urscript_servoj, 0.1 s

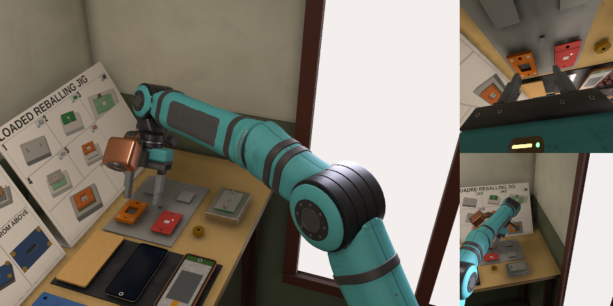R joints 19 35 63 23 96 -122, 918 -210 59, -11 44 -89, -98 -22 1, 64. Camera 227 512 800, 45 -72 -53, -85 -53 1
servoj([0.3368, 0.6159, 1.0991, 0.3937, 1.6810, -2.1343])
rq_move(106)

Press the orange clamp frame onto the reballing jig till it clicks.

servoj([0.3130, 0.6460, 1.0725, 0.4044, 1.6651, -2.1152])
